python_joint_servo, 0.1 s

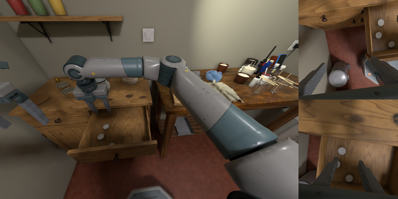R joints 96 -9 -86 83 -91 94 -88, 533 201 179, 10 -1 -100, 0 -100 1, 59. L joints 109 78 -84 123 107 -108 48, 422 439 266, 0 0 -100, 0 -100 0, 128. Torso joints 610. Base. Head -7 41. Camera 138 -6 589, 74 -9 -66, -12 -99 0
right.servo_j([1.669, -0.164, -1.505, 1.442, -1.582, 1.643, -1.535])
right.gripper.move(0.059)
left.servo_j([1.898, 1.359, -1.465, 2.149, 1.869, -1.885, 0.841])
left.gripper.move(0.128)
torso.move(0.610)
base.move(0.000, 0.000, 0.000)
head.move(-0.123, 0.722)

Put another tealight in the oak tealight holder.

right.servo_j([1.602, -0.218, -1.564, 1.377, -1.647, 1.578, -1.547])
